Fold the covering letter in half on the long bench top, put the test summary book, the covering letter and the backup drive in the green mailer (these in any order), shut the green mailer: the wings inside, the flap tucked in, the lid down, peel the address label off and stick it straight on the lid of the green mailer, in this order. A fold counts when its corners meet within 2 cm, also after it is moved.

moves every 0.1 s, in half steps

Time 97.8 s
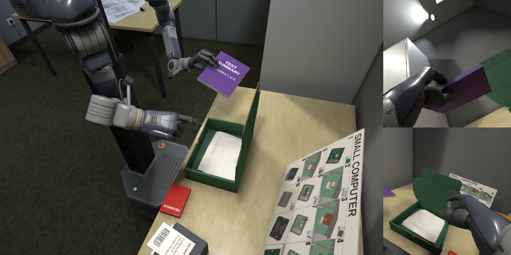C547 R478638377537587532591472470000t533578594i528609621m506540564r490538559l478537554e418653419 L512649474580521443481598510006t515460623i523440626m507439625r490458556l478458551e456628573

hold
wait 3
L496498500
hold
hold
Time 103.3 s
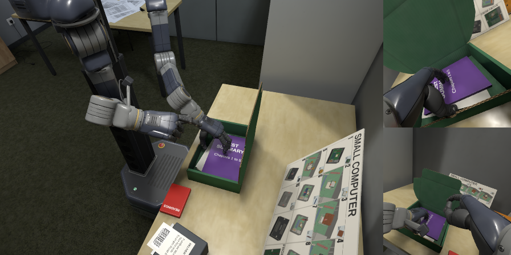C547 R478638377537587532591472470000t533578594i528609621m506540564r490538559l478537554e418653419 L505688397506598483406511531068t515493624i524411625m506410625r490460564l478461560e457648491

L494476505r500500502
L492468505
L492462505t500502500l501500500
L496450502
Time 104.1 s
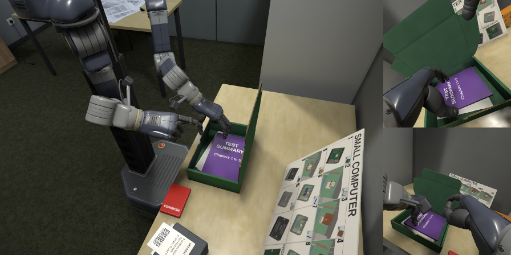C547 R478638377537587532591472470000t533578594i528609621m506540564r490538559l478537554e418653419 L504668398505598483405510531073t515497624i524410625m506409625r490460566l479461560e458647487

L511432531
L509446533
L509460527
L506478516
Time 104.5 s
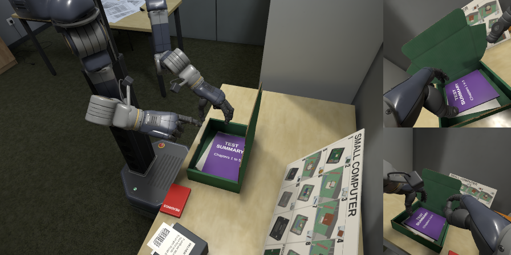C547 R478638377537587532591472470000t533578594i528609621m506540564r490538559l478537554e418653419 L507655404505598483405510531073t515497624i524410625m506409625r490460566l479461560e458647487

hold
L498498502
hold
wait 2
L500498504
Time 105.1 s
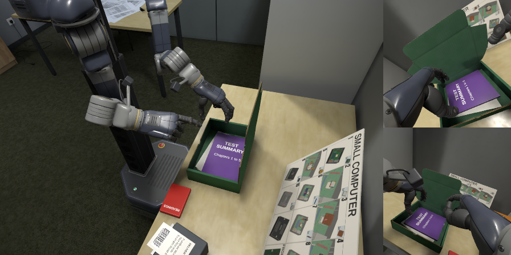C547 R478638377537587532591472470000t533578594i528609621m506540564r490538559l478537554e418653419 L507655404505599484405510531073t515497624i524410625m506409625r490460566l479461560e458647486

hold
hold
hold
B499497500
B496488501
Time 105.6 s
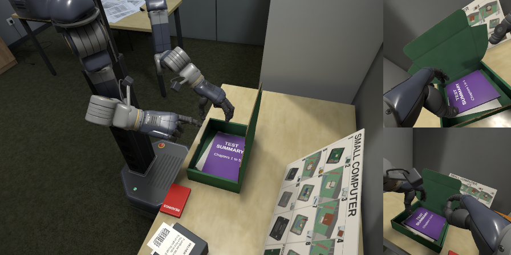C547 R478638377537587532591472470000t533578594i528609621m506540564r490538559l478537554e418653419 L507655404505599484405510531073t515497624i524410625m506409625r490460566l479461560e458647486

B492474502
B488462503
B485453504
B483447504
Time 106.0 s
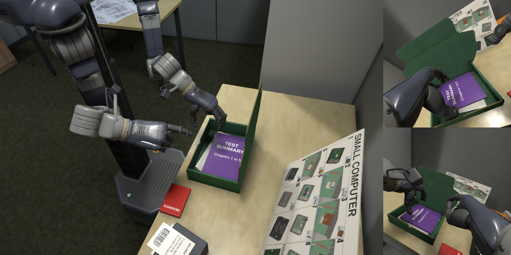C547 R469638366537587532592472471000t533578594i528609621m506540564r490538559l478537554e408653407 L497655393505598483405510530073t515497624i524410625m506409625r490460566l479461560e448647475

B483446504
L502500504 B484450504
B486457503
B489466502
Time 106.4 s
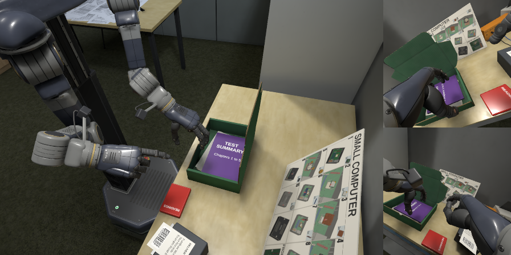C547 R456638349537587533592472472000t533578594i528609621m506540564r490538559l478537554e394653389 L484655377506599484405510529073t515497624i524410625m506409625r490460566l479461560e433647458

B493478502
B497491501
hold
hold
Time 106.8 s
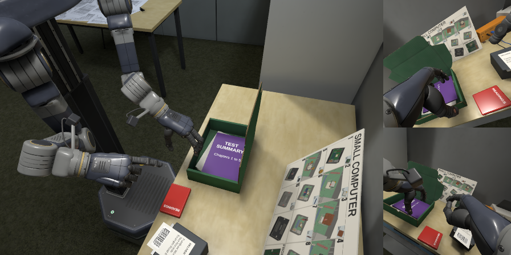C547 R451638344537587533592472472000t533578594i528609621m506540564r490538559l478537554e390653385 L479655372506599484405510529073t515497624i524410625m506409625r490460566l479461560e429647453

hold
hold
hold
hold
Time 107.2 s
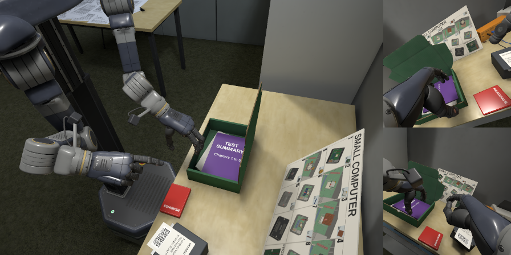C547 R452638344537587533592472472000t533578594i528609621m506540564r490538559l478537554e390653385 L480655372506599484405510529073t515497624i524410625m506409625r490460566l479461560e429647453

hold
hold
hold
Rt499493508i498500501m500500501
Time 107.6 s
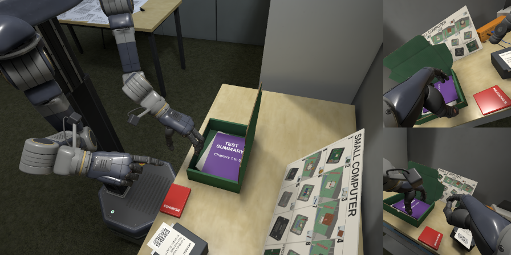C547 R452638344537587533592472472000t533578594i528609621m506540564r490538559l478537554e390653385 L480655372506599484405510529073t515497624i524410625m506409625r490460566l479461560e429647453

Rt497472524i494499502m500501503r500500501
Rt491444532i491497503m500502507r500501503l501501501
Rt485422521i492496502m501501507r500500503l501500502
Rt487441508i493497501m501503507r500502505l501501504
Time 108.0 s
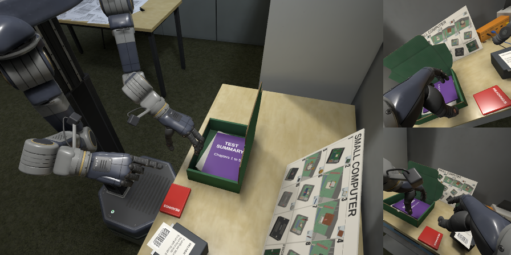C547 R452638344537587533592472472031t525528626i520607623m506541570r490538561l479538555e390653385 L480655372506599484405510529073t515497624i524410625m506409625r490460566l479461560e429647453

Rt490461497i495498500m500502505r500501504
Rt495483496i497499500m500502503
hold
Rr500501501l500501501
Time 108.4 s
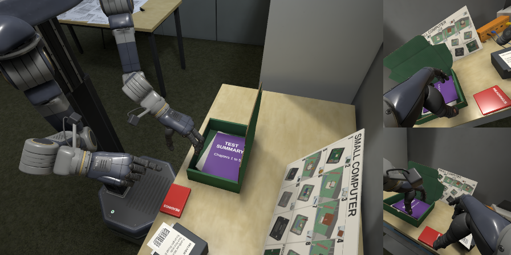C547 R452638344537587533592472472070t515489623i515606624m506544574r490539565l479538559e390653385 L480655372506599484405510529073t515497624i524410625m506409625r490460566l479461560e429647453

hold
Li499498500m500504500
Lt500505500i497494500m499518493
Lt500510500i494489500m499540474
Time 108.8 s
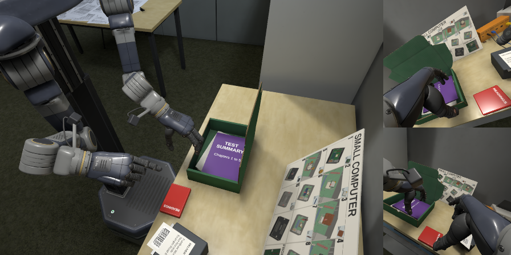C547 R452638344537587533592472472071t515488623i515606624m506544575r490540566l479539559e390653385 L480655372506599484405510529071t515500625i522406625m506421621r490460566l479461560e429647453

Lt500513499i494487499m500541457
Lt500510499i496492499m499526463
Li496496498m500509475
Lm501502490
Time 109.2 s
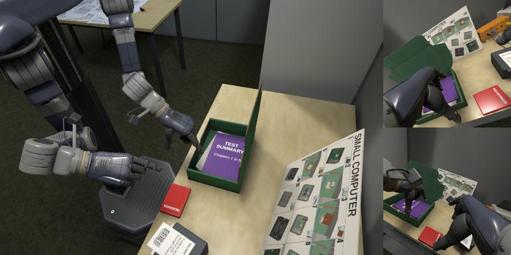C547 R452638344537587533592472472071t515488623i515606624m506544575r490540566l479539559e390653385 L480655372506599484405510529071t515512623i516396624m505456578r490460566l479461560e429647453

Lm501501494
hold
hold
hold
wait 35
